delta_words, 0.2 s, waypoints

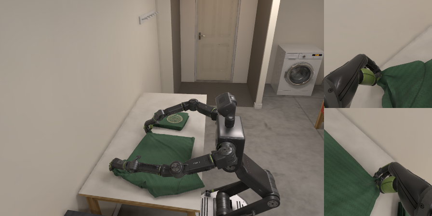R -194 1159 1642, -13 99 1, -98 -13 13, 0, tips 17 50 120, 27 59 126, 4 56 124, -12 52 122, -28 54 109. L -418 1140 1187, -52 81 25, 73 58 -36, 0, tips 17 -48 121, 18 -58 126, 4 -52 123, -12 -50 122, -28 -52 109. Base. Camera 1201, -3 49 87, 100 6 0

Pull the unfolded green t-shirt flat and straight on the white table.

R right 7 down 9 near 2 tipnear 1 tipright 1t502523487i493479491m500493497r500501500 L right 2 down 9t502474485i502523490m500505497r500500500l500500500 B500500500
